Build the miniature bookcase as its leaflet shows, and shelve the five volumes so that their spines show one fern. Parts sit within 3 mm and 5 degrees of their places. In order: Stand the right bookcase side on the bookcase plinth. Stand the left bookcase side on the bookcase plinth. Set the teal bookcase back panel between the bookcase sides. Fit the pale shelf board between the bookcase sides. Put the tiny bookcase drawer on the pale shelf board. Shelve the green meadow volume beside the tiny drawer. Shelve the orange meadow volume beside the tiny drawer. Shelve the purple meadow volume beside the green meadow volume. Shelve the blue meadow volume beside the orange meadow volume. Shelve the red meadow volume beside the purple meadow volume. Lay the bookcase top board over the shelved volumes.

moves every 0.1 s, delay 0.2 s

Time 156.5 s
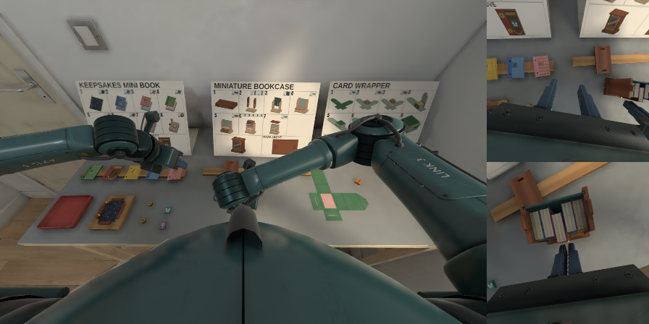C550 R498622310507592537598500481000e565556311 L450597330513589543596500472040e376544273 E500550

R501500504
R502500507
R502500508e503495501
R501500507
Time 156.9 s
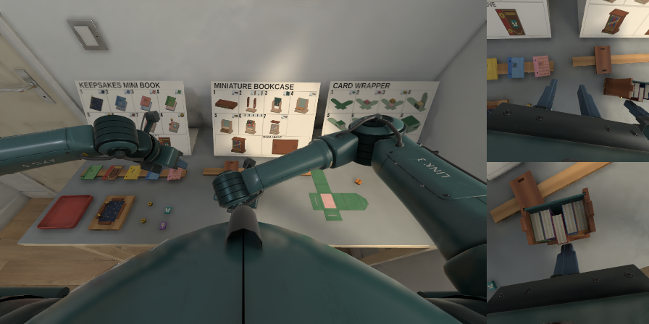C549 R498622311507592537598500481000e565556311 L450597330513589543596500472040e376544273 E500550

R501500505
R501499503
R500499501
R499499496
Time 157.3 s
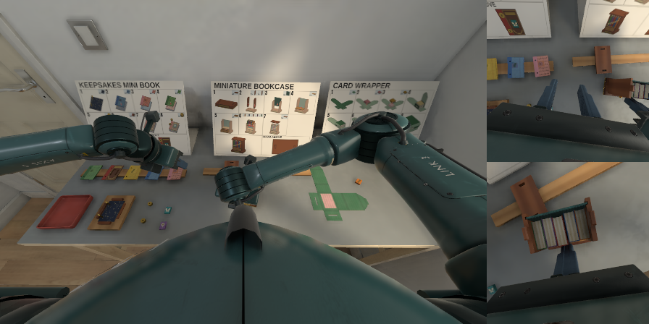C550 R498622314507593537598500481000e566554312 L450597330513589543596500472040e376544273 E500550

R498499492
hold
R499499498
hold
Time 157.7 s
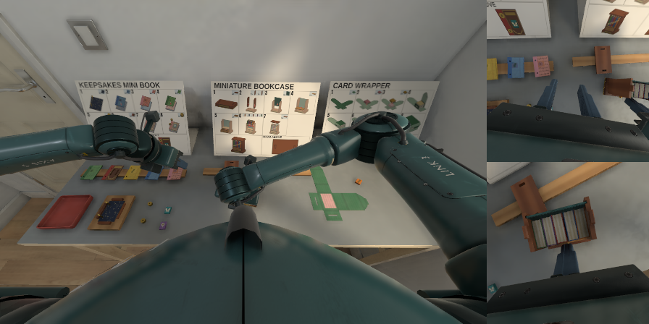C550 R498621313507592537598500481000e566554312 L450597330513589543596500472040e376544273 E500550

hold
R499497495 L506504504499499500534
R500493489500500501540 L513509509497497501500
R506483481498498502500 L524516515495494501500
R514474476497496503500 L532521520493492501500
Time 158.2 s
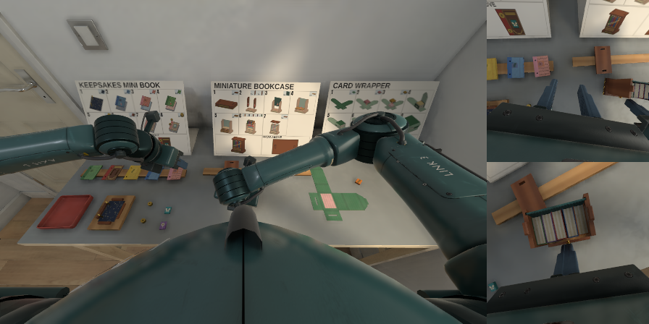C549 R498620311507592537598500481000e565554312 L451598331513589543596500472041e376544274 E500550

R526469481497493503500 L536524523492492501500e542511544
R536470492498491504500 L537525524492492502500e544511540
R542476508500489504500 L537524525492492502500e546511535
R543483521501488504500 L537524524492491501500e548512530
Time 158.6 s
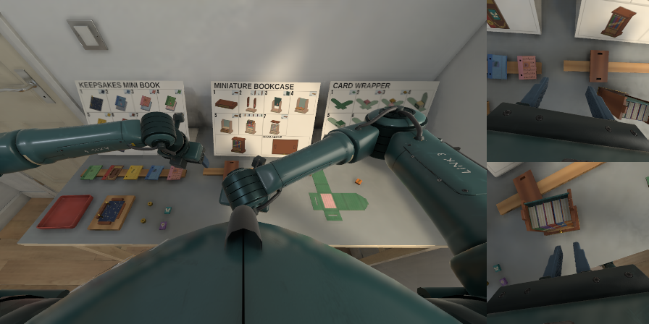C549 R504611303501594535599503486026e573550311 L463606339507593535598499482074e389548290 E500550

R544487529502487503500 L536524524492491501500
R544488530503487503500 L534523522493492501500
R544489530504487503500 L527517517495494501500
R544489531505487501500 L519511512497496501500
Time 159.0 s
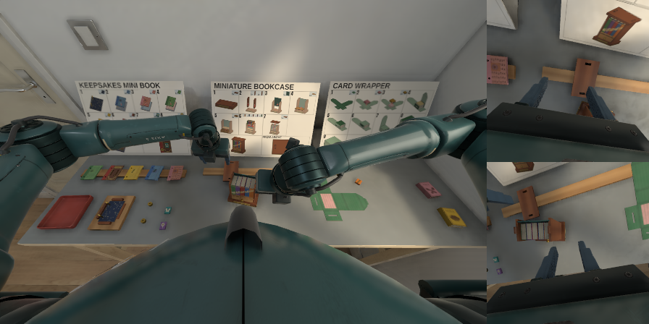C550 R521603310490593535600509503040e601542301 L478616349502597523600499495074e410554303 E500550

R545491532506488497500e535490459 L509506506498498500500
R543493531507490494500e523490467
R535496525506493493500 L499500501
R524499517505496494500
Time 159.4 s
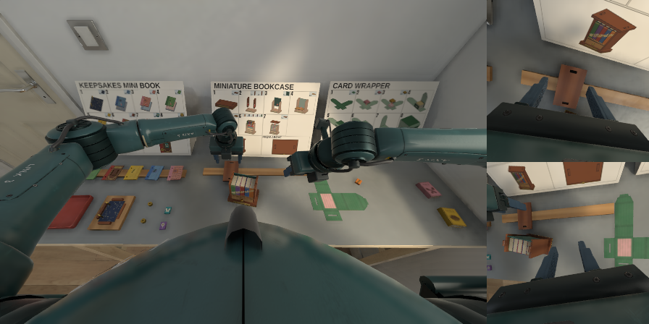C549 R539599323482591538597510522040e621538282 L487622354499599517600501501074e422557308 E500550

R512500509503498496500
hold
hold
hold
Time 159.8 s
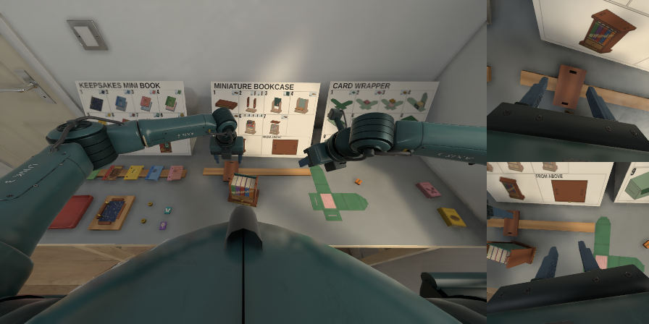C550 R550598331486589543596501530040e625537276 L487622354500599517600500501074e422557308 E500550

L503508501
L506516501500501500500
L506522501
L503520500
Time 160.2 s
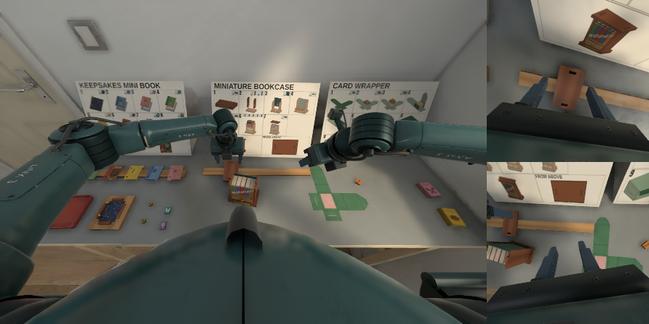C549 R550598331487589544596500530040e625537276 L487624355500599517600500501074e423557308 E500550

L501515500
L500509500
L500505500
hold
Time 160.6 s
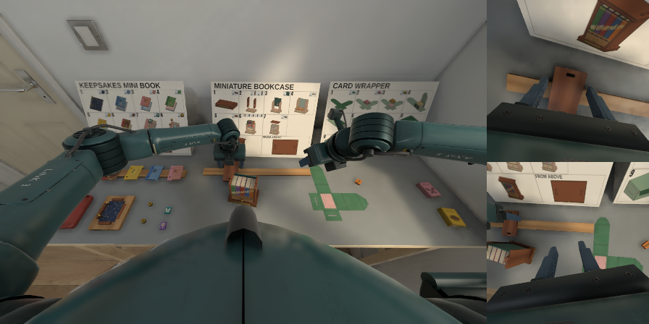C550 R550598331487589543596500530040e625537276 L489631355500599517600500501074e426561307 E500550

hold
L500500500500500500483
hold
hold
hold
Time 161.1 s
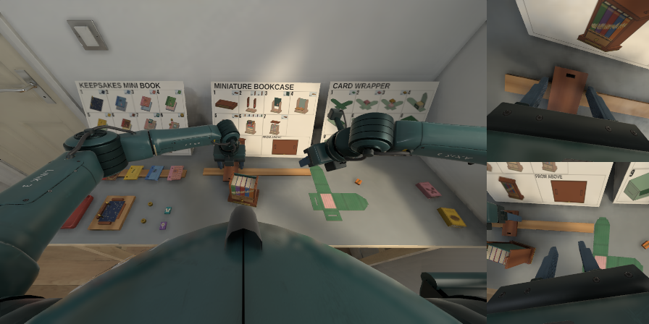C549 R550598331487589543596500530040e625537276 L489632355500599517600500501069e426562307 E500550

L500499500
L500492500
L500484500
L500474501
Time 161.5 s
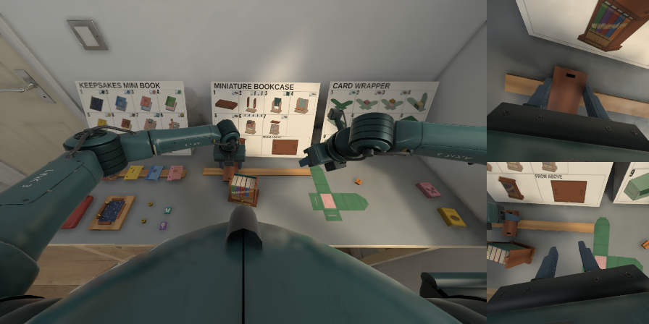C550 R550598331487589543596500530040e625537276 L489631355500599517600500501060e426562307 E500550

L501471500
L500479501
hold
hold
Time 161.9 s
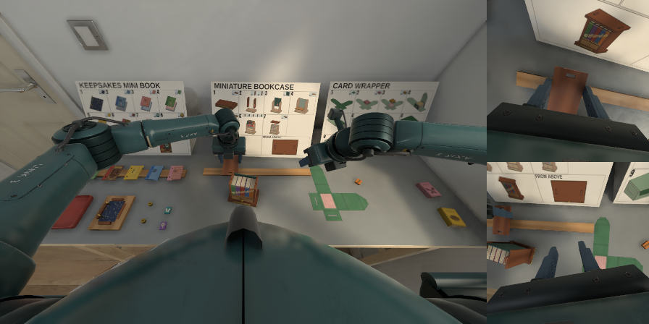C549 R550598331487589543596500530040e625537276 L489621355500598517600500500060e424557308 E500550

hold
L502497501500503500500
L503494503500507500500
L504489505500512500500
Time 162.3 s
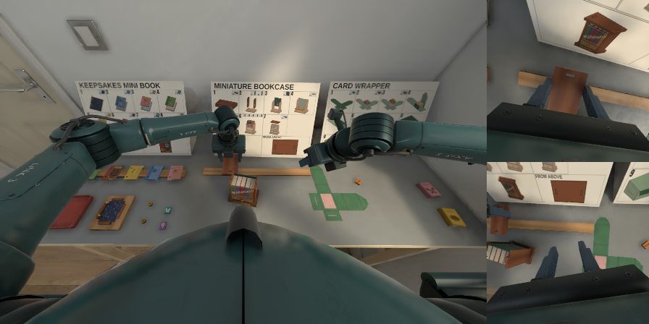C550 R550598331487589543596500530040e625537276 L489620355500599517600500500060e424556308 E500550

L505486506500515500500
L506484505500517500500
L507484504500518500500
L507486502500519500500
